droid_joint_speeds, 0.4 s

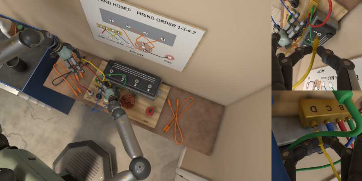R joints 86 26 -100 91 -28 -14 27, 681 67 107, 50 58 -64, -57 78 27, 3, tips 0 -4 139, 23 88 141, 0 17 147, -23 87 141. L joints 121 46 -108 80 -68 32 -9, 660 243 309, 25 -44 -86, 79 61 -8, 6, tips 0 8 144, 23 -77 145, 0 -15 146, -23 -76 145. Torso joints 704. Base. Camera 453 -300 1309, 24 18 -96, 59 -81 0

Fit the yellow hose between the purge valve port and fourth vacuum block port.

[-0.02, -0.01, -0.01, -0.02, 0.02, 0.00, -0.02, 1.00, 0.000, 0.000, 0.000, 0.000, 0.000, 0.000, 0.000, 0.000, 0.000, 0.000, 0.000, 0.000, 0.00, 0.00, 0.00, -0.01, 0.00, 0.00, 0.00, 1.00, 0.000, 0.000, 0.000, 0.000, 0.000, 0.000, 0.000, 0.000, 0.000, 0.000, 0.000, 0.000, 0.000, 0.000, 0.000, 0.000]
